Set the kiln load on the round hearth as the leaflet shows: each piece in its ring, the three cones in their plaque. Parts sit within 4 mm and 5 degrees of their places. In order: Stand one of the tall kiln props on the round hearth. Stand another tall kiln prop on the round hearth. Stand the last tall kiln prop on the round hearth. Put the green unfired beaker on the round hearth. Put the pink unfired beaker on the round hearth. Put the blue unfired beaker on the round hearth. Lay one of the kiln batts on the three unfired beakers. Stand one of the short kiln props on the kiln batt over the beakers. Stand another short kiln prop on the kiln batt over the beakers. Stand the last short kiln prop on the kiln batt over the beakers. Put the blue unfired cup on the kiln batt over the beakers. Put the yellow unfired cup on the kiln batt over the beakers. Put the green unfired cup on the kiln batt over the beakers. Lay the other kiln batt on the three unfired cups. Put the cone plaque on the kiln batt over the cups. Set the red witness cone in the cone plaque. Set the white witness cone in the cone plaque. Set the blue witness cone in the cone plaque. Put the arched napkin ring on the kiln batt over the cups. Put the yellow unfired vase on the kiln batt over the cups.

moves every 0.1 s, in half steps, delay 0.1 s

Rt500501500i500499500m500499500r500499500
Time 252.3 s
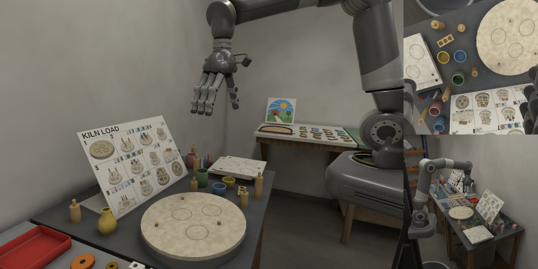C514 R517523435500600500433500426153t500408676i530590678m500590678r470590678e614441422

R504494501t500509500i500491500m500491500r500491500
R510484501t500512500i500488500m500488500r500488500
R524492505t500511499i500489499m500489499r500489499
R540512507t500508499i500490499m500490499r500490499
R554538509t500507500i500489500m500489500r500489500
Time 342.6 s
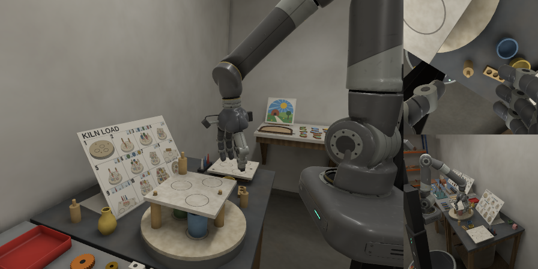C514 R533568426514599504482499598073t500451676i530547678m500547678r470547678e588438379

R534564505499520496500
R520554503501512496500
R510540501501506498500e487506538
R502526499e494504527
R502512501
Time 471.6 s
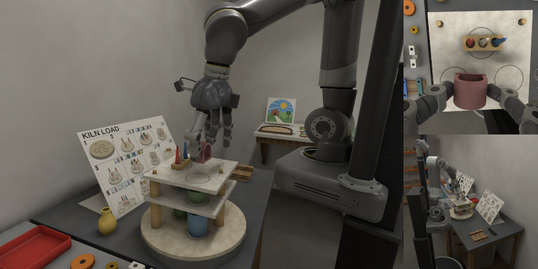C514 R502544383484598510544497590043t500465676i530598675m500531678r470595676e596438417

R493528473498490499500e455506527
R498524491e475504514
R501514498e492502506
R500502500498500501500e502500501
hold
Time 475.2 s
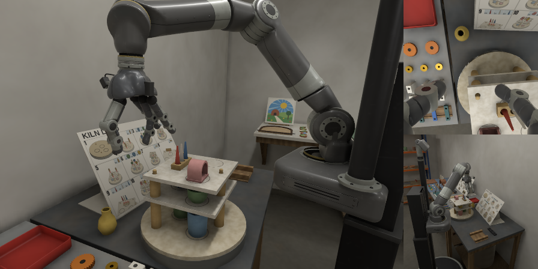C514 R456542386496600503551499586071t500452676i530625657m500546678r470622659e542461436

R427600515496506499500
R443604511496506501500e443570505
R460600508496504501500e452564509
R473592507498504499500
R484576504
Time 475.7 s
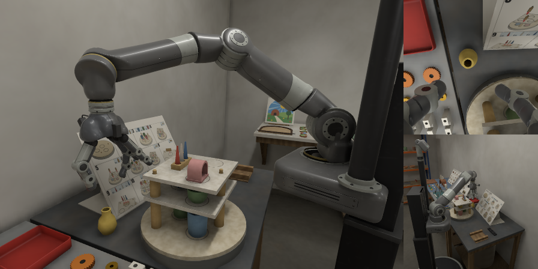C514 R438569389500600500556499583071t500452676i530625657m500546678r470623659e523481435

R494560500
R498542499
R500526500
hold
R502502501
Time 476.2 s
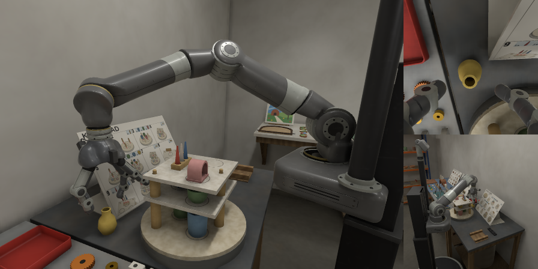C514 R435584390500600500557500582071t500452676i530625657m500546678r470623659e519488435

hold
hold
R499508502t500507500m500493500r500502498
R499518502t500512500m500488500
R500524500t500512500m500488500
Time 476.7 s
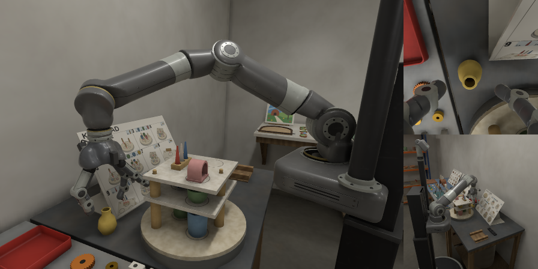C514 R436585390500600500557500582070t500453676i530625657m500545678r470623659e519488435

R498526499t500512500m500488500
R500522500t500513500m500487500
R500516500t500513500m500487500
Rt500513500m500487500
Rt500502499m500497499
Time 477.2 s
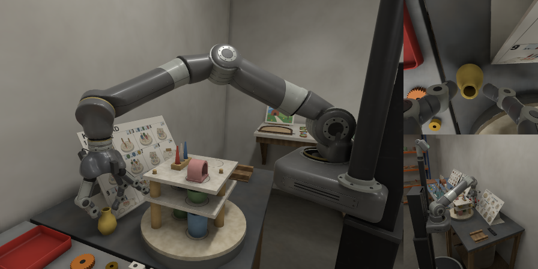C514 R435592390500600500557500582032t500471676i530625657m500526679r470622660e517491435

Rt500505498i500497503m500493497r500501499
Rt500507497i500493506m500489495r500498502
Rt500509497i500493506m500487496r500494505
Ri500492506r500492506
Ri500492506r500491506
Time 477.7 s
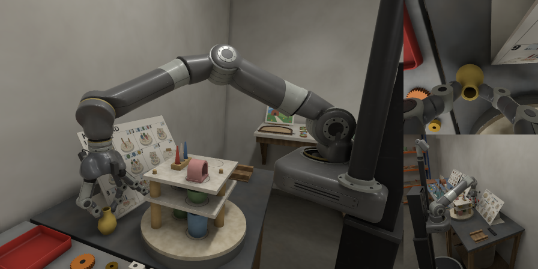C514 R435592390500600500557500582020t500476675i530619661m500519677r470619662e517491435

Ri500492506r500493505
R500496500i500492505r500492505
R500482500i500492505r500492505
R502464501i500492505e508488508
R506436502i500492505r500495503
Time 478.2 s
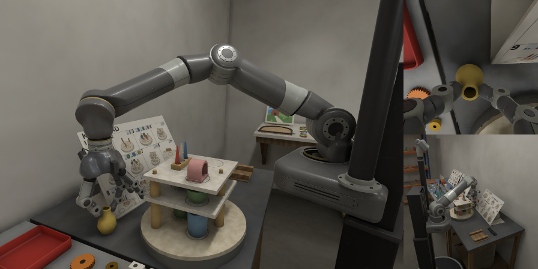C514 R435590390500600500557500582020t500476675i530608670m500519677r470606671e518490435

R509412507i500492504r500496502
R518392509
R532384511
R543384516i500496502r500497501e554434515
R555390520e559436519
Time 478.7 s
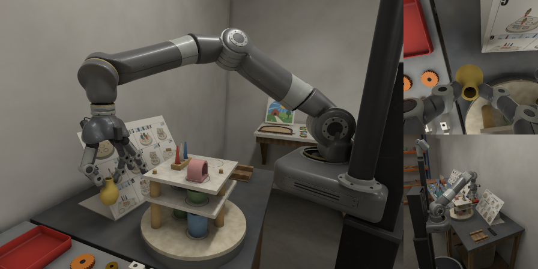C514 R439566392499600500557500582020t500476675i530598675m500519678r470600674e526477436

R562396522501502498500e568434517
R571400520r500497501
R579404520
R586410520
R593418516499502496500
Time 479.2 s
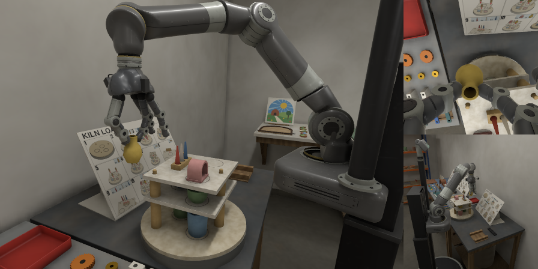C514 R457537397499600500558501581020t500476675i530594677m500519678r470595676e546458440

R599428511
R600446507501502496500e605450480
R600464505e605458465
R592482505501502496500
R583502507
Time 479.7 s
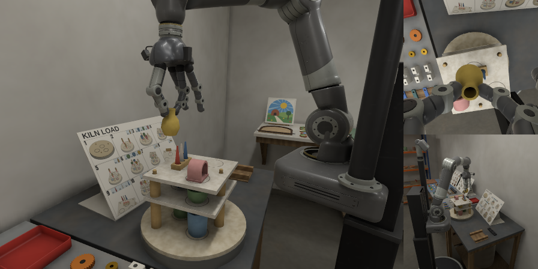C514 R484520400499600500559500581020t500476675i530594677m500519678r470595676e576442435

R576516509
R574528510
R573544512501502498500e574500423
R565558512e554504449
R541562509e526504474
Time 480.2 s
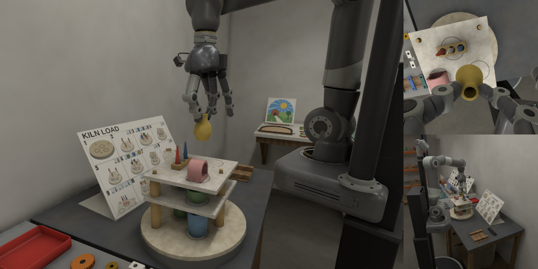C514 R505526402500600501560500580020t500476675i530594677m500519678r470595676e602439412

R519556507
R507540504
R504524501
R502510501
hold
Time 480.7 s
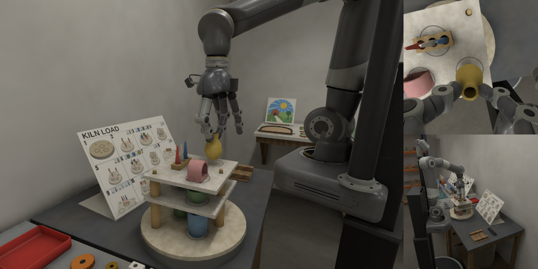C514 R511539404501600501560499580020t500476675i530594677m500519678r470595676e605439409

hold
R500500500
R500502500
R500506500501500498500
R498508499501500496500
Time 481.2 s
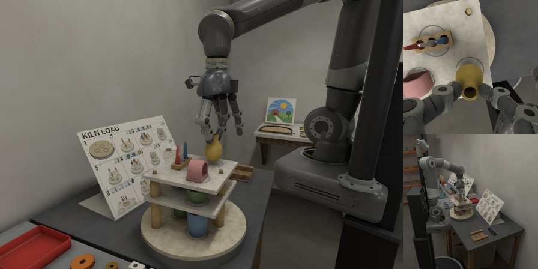C514 R511540404501600501560499580020t500476675i530594677m500519678r470595676e604439410

R498510501
R498512501501500498500
R500510500501500498500
R500506500501500498500
hold
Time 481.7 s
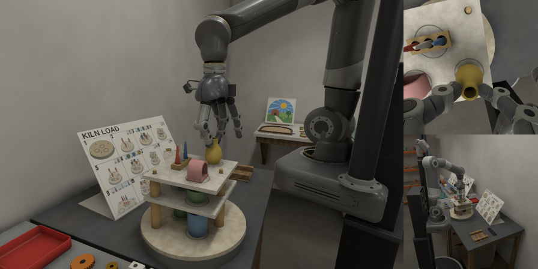C514 R511543404503600501560497580020t500476675i530594677m500519678r470595676e601438413

hold
Rt500507498m500491497
R500500500t500503499m500496499
Rt500499500m500501500
R500500500500502500500t500498500m500502500
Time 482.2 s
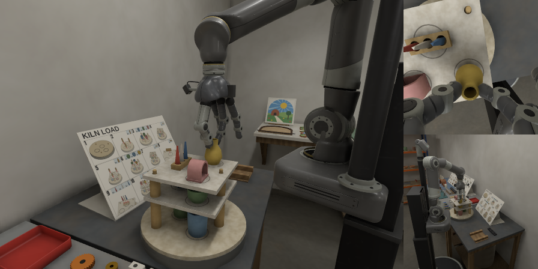C514 R511543404504600502560496580020t500476675i530594677m500520678r470595676e600438414

Rt500497500m500503500
R500496500t500496500m500504500
R500482500t500489500i500513493m500511500r500512494
R501468502t500481500i500519490m500519500r500520489
R503448513t500485500i500523486r500520488
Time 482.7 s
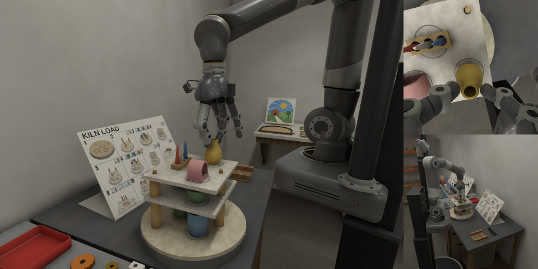C514 R511541404504600502561497579031t500471675i530596676m500525678r470597675e601438413

R502434530r500516489
R503434555502500499500t500496500i500511491r500512491
R505440578i500505496r500508493
R508450591i500505496r500505496
R508458598i500504496
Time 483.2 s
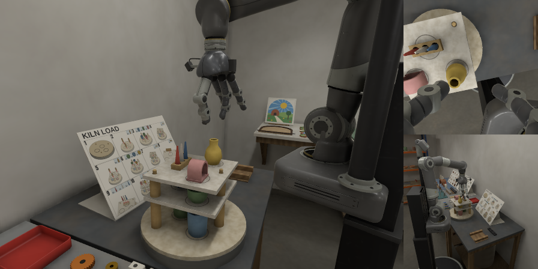C514 R512525415503600502561496579062t500457675i530621661m500542678r470622659e607439408

R507468600i500503497
R507476602i500503497
R507488600i500505496
R508498591
R506512574i500503497
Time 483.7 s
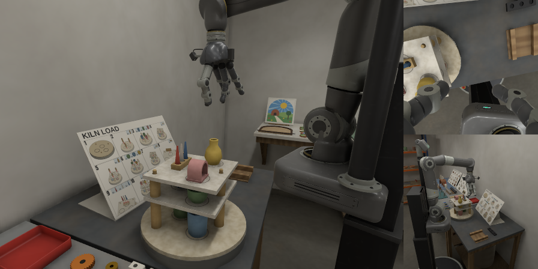C514 R514517442504600502561496579062t500456676i530622659m500542678r470625657e605439411

R503524555
R503528532
R502524515
R501512502
R500504500
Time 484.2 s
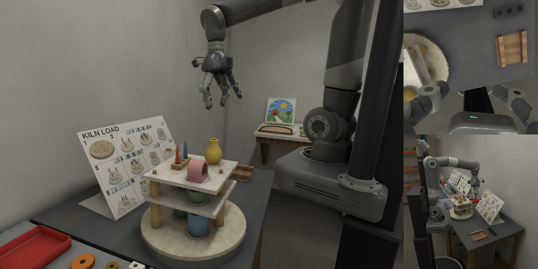C514 R515522455504600502561496579062t500456676i530625657m500542678r470625657e602438415

hold
hold
hold
hold
hold
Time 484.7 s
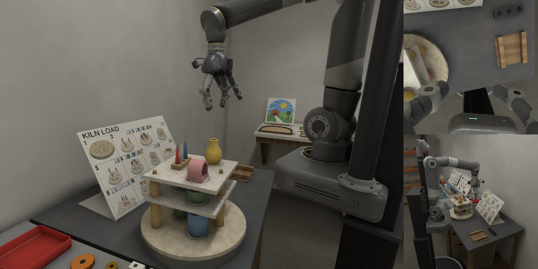C514 R515523455504600503561496579062t500456676i530625657m500542678r470625657e602438415

hold
hold
hold
hold
hold
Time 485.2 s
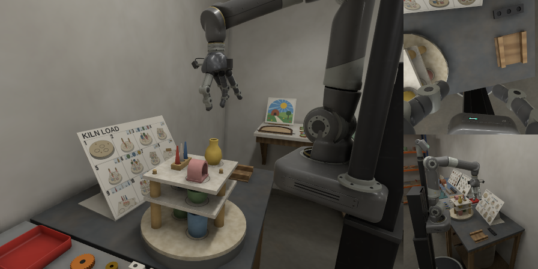C514 R515523455504600503561496579062t500456676i530625657m500542678r470625657e602438415

done
